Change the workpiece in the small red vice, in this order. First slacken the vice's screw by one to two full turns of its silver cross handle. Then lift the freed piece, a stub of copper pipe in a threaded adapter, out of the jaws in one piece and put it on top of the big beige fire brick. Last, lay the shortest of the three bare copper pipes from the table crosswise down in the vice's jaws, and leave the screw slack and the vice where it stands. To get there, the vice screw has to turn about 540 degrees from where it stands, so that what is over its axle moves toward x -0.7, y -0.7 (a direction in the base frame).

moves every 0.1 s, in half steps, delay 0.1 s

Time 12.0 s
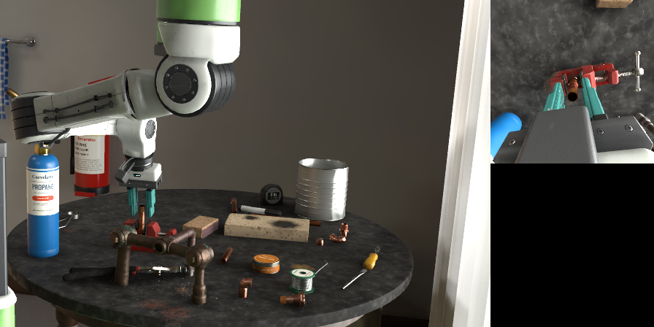C512 R441630682504597522599500484032e401558597

hold
hold
R500498500500500500468
hold
hold
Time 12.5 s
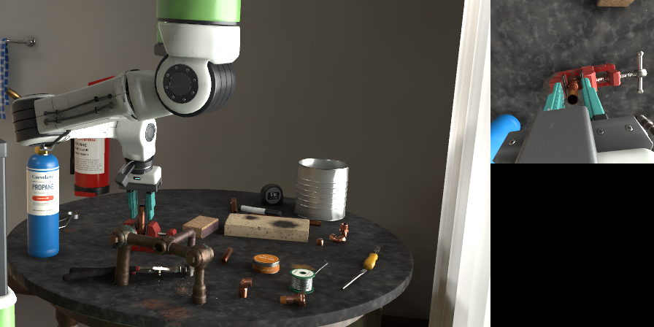C512 R441631682504597522599500484032e401559597

hold
hold
hold
hold
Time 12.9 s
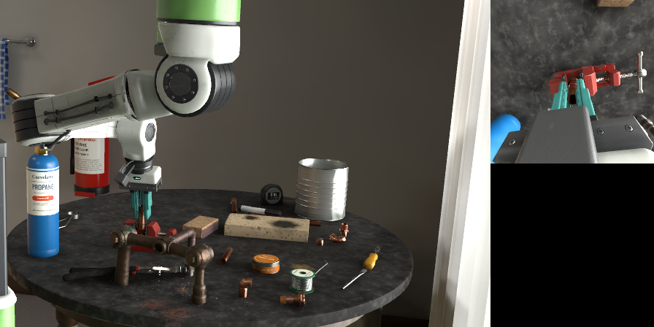C512 R441631682504597522599500484015e401559597

hold
R502490499
R503476498
R502462499
R500452500
R500444500e492466503
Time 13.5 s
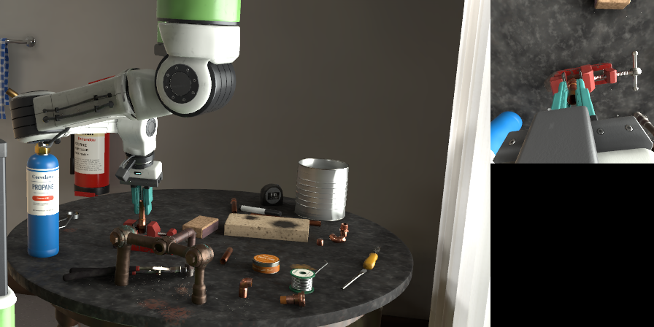C512 R442627682504597522599500484015e400557597

R505446504e494462509
R527456519
R552472536
R573484547
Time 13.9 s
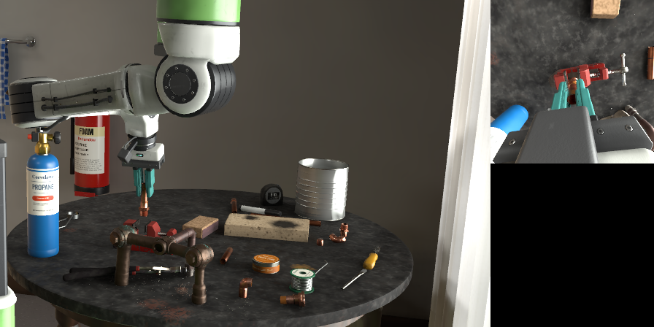C512 R444616683504597522599500484015e400550600

R585492553
R592498556e559494578
R592500558
R592500558
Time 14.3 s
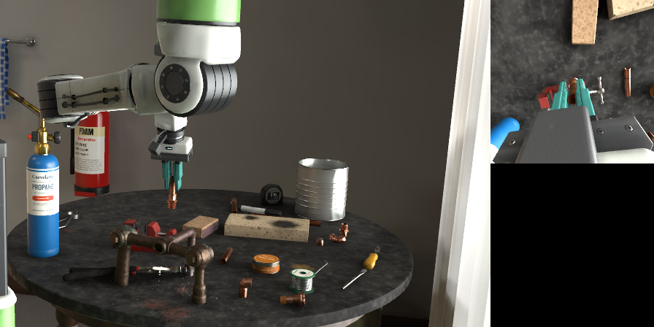C512 R461614695504598521599500484015e410549615

R592504558
R592506558e580496562
R591510557
R591510557
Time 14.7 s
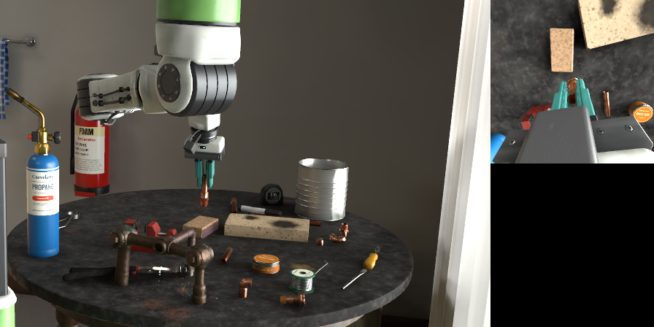C512 R478615706504598521599499484015e427550631

R591516557
R588520556
R583524553503500500500e605504536
R571528544
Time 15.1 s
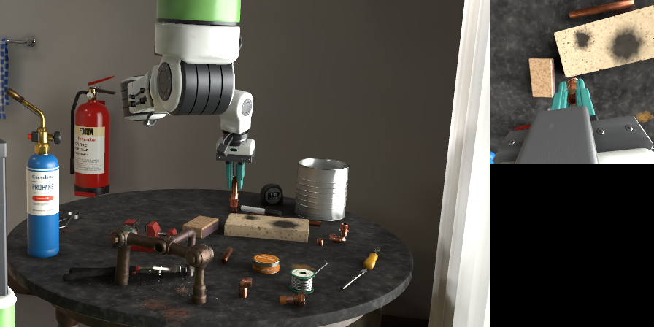C512 R500618720504598521599499484015e449551642

R554530535
R531530521
R514524512
R504512505
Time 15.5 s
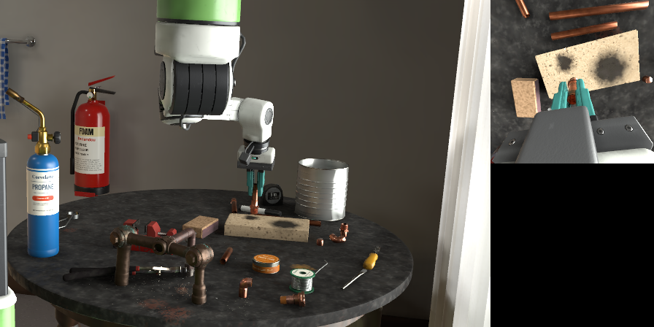C512 R513625727504598522599500484015e467553646

R500504500
hold
hold
R500510500
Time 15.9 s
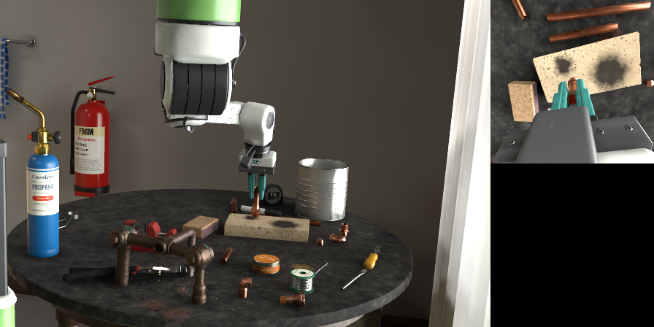C512 R513627728504597522599500484015e468554646

R500522500
R500520500
R500512500500500500517
R500504500
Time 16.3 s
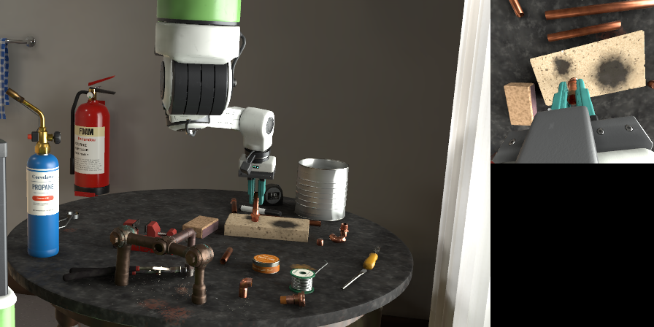C512 R513630728504597522599500484015e469556645

hold
hold
hold
hold
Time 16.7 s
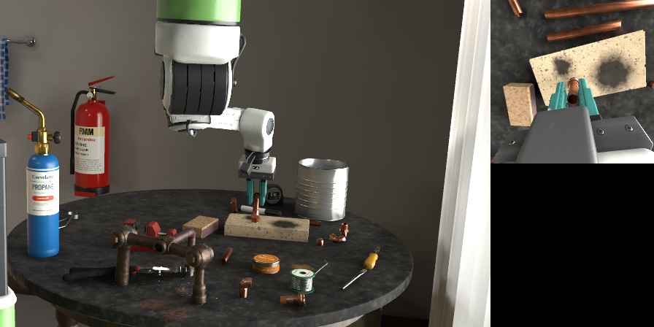C512 R513631728504597522599500484022e470556645

hold
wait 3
R500482500
R500462500
R500444500
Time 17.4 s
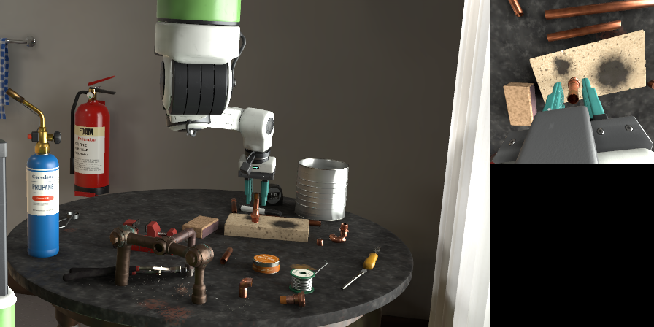C512 R513630728504597522599500484032e469556645

R498440494
R488456464496500501500e450474497
R475482431491500502500
R466508408490500503500
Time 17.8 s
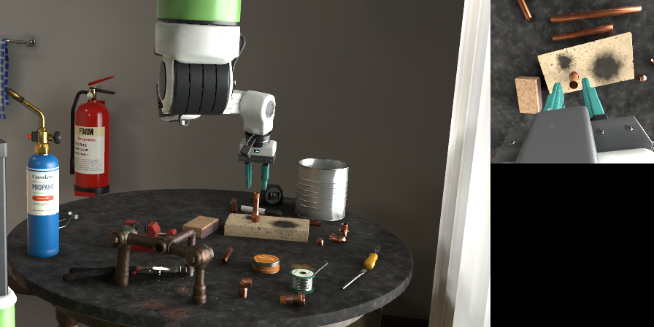C512 R512618725504598521599500484032e463550646

R465522401488500501500
R466532398488500501500e423520468
R466538398488500501500e432522466
R466544403488500501500e441526465
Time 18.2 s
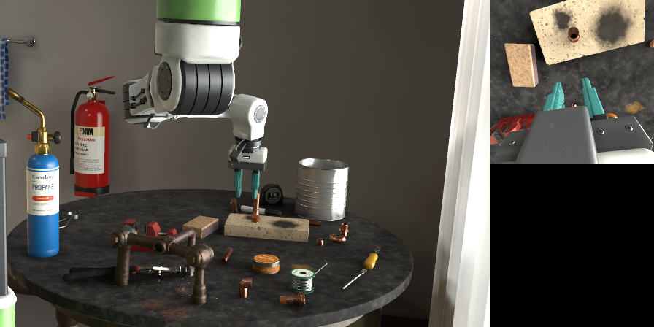C512 R505622705502599514599500484032e445553639

R467550407488500501500e448528464
R472554421488500501500
R479550438488500501500
R488544461488500501500
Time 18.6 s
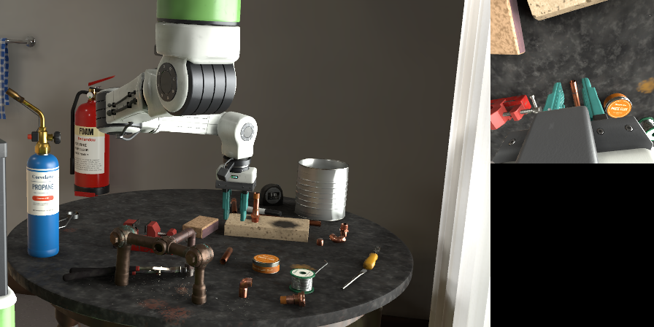C512 R499631687501600508599500484032e433559632

R494536479490500503500
R497520490
R499506496
hold
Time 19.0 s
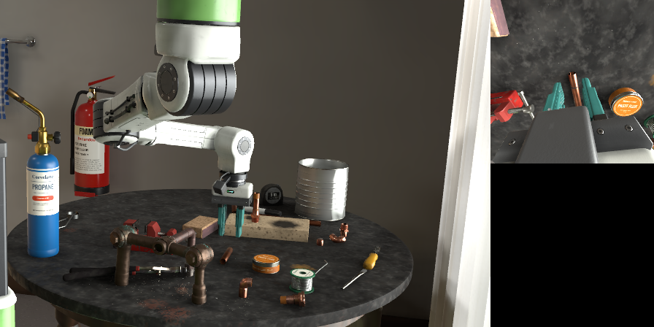C512 R497639680500600501599500484032e433563630

hold
R501518502
R501538502
R502544499
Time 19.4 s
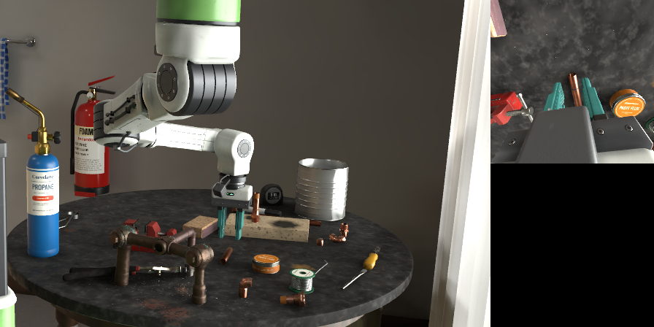C512 R497642680500600501599500484032e433564630

R502540499
R498530501500500500500e507510500
R500518500
R500506500
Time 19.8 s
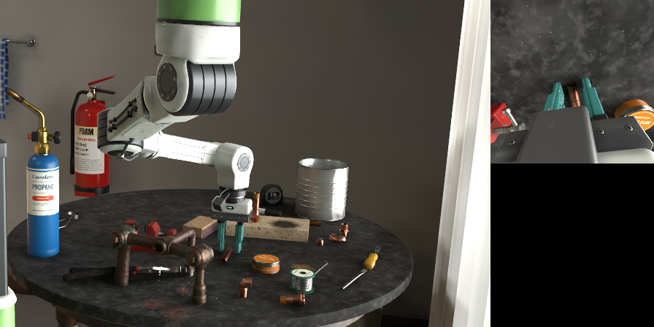C512 R497650680500600500599500484032e435568629

hold
hold
R500498500500500500468
hold
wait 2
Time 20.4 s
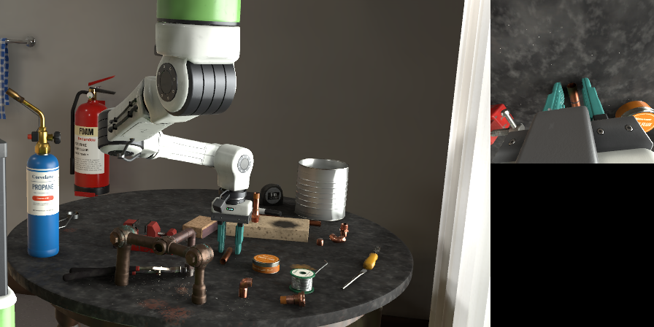C512 R497650680500600500599500484029e436568629

hold
hold
hold
hold
R500486500
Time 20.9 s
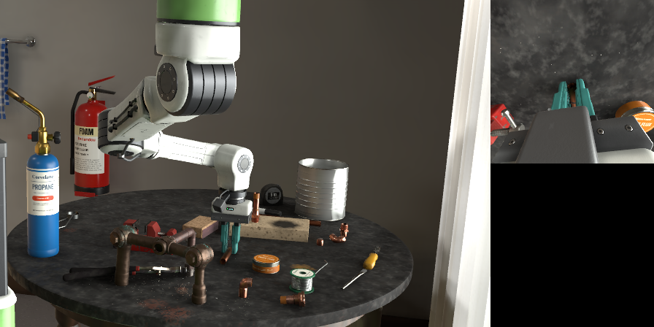C512 R497650680500600500599500484015e436568629

R500472500
R499454498
R494444499
R481440504
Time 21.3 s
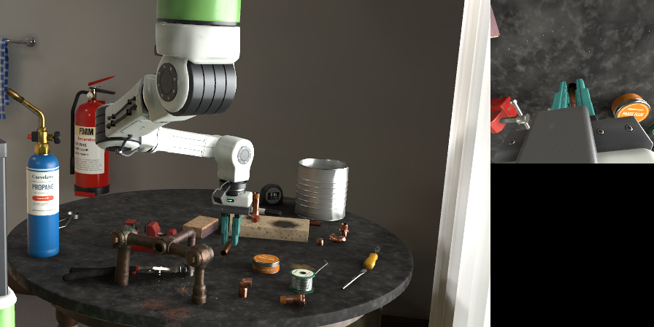C512 R497645680500600500599500484015e434566630

R463444508e471466495
R437452513e459464486
R419460516e453468478
R409468519
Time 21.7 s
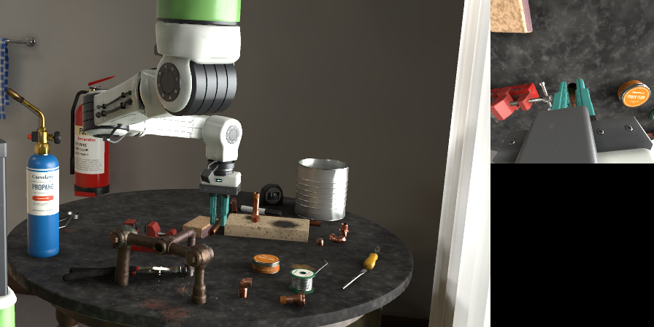C512 R487632682500600500599500484015e428559628

R407476520
R407482520
R406486521
R404492520
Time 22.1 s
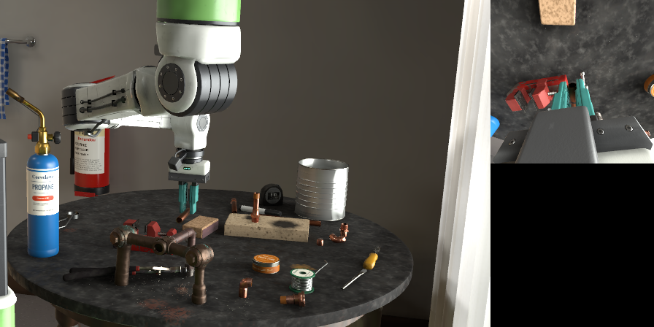C512 R467627686500600500599500484015e418555622

R406498518e475492477
R419502516e481494482
R435508514e489498488
R457514510e496504495
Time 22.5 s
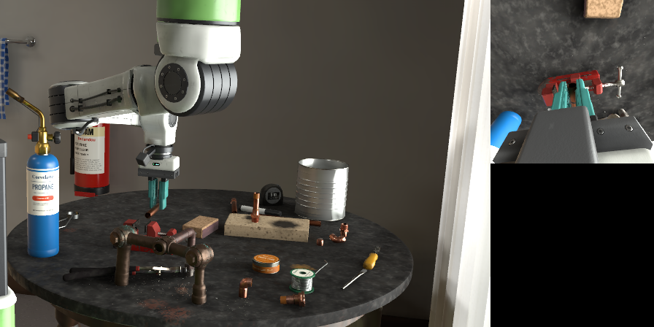C512 R448627690500600500599500484015e413554617

R474516505e499508496
R488510501e500502500
hold
hold
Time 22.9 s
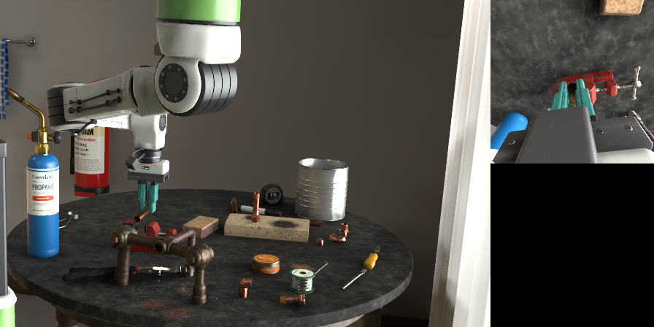C512 R443630691500600500599500484015e412554616

hold
R502518499
R502538499
R500546500
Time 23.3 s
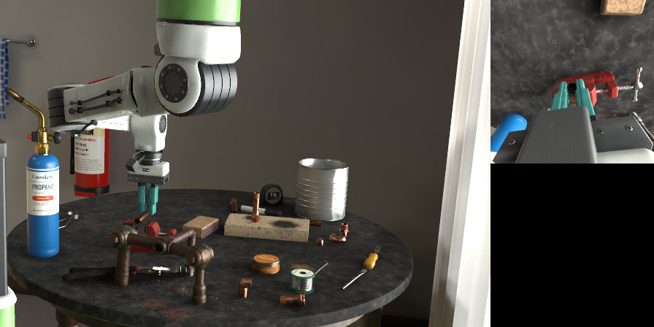C512 R443633691500600500599500484015e413555616

R500542500
R500536500
R502526499
R500516500
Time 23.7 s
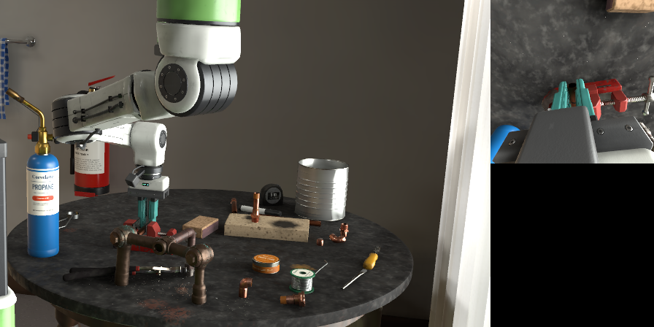C512 R443641691500600500599500484015e415560616

R500508500500500500515
R500504500
hold
hold
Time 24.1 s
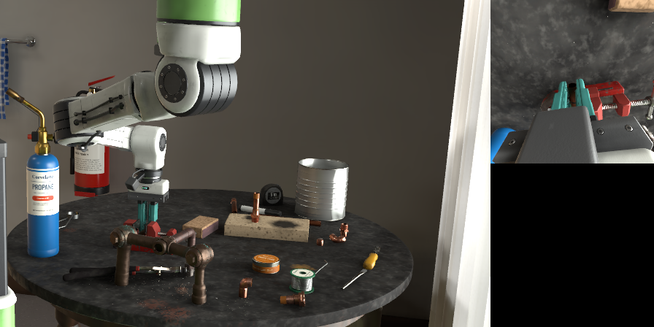C512 R443643691500600500599500484015e416562616

hold
hold
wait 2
R500484500
R500464500
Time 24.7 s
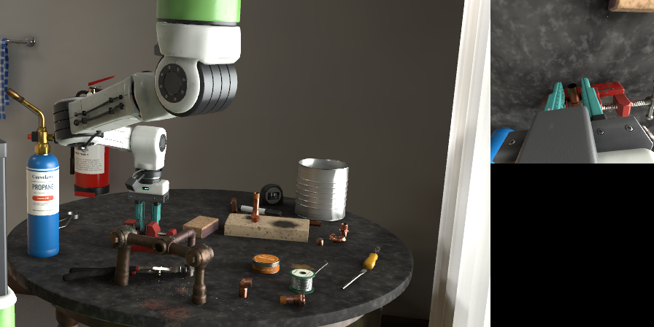C512 R443643691500600500599500484030e416562616

R499442498e484466499
R499424498e482456499
R500412500e483454498
R502412499e487454502
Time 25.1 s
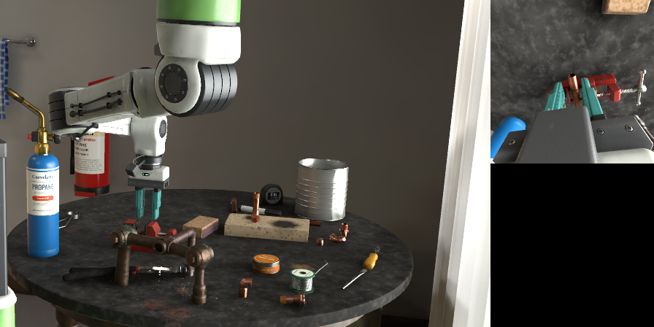C512 R443632691500600500599500484030e413555616

R500428500e489462498
R500448500e494470502
R500472500e497486500
Re499498498
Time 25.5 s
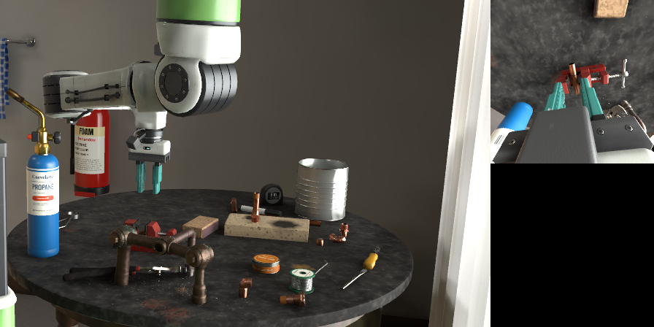C512 R443616691500600500599500484030e410547616

hold
hold
hold
hold
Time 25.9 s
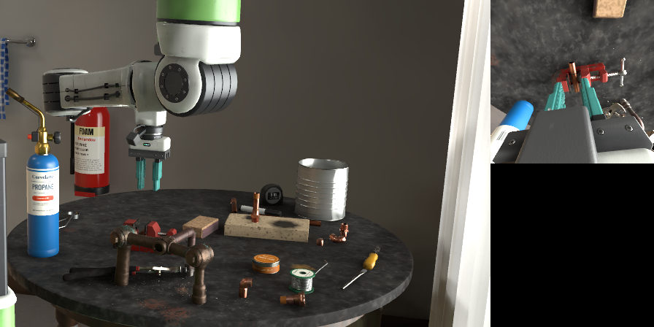C512 R443615691500600500599500484030e410547616

hold
hold
hold
hold
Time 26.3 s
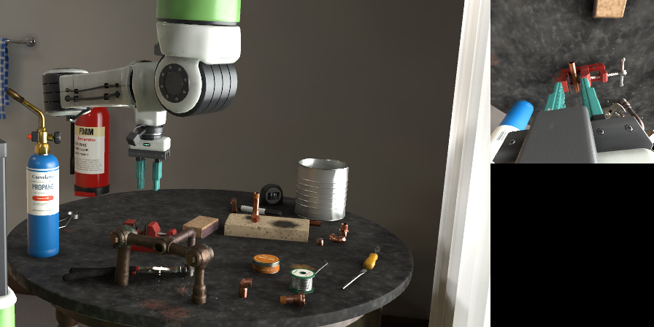C512 R443615691500600500599500484030e410547616

hold
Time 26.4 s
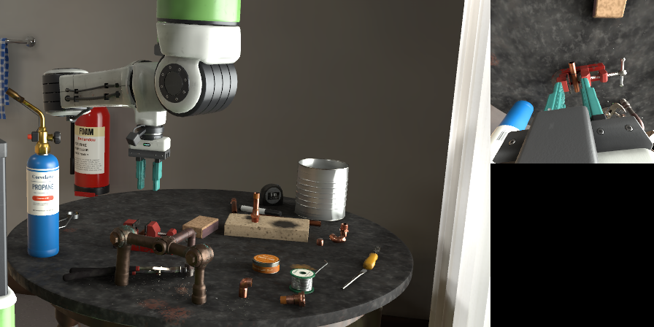C512 R443615691500600500599500484030e410547616

hold
R500498500
done
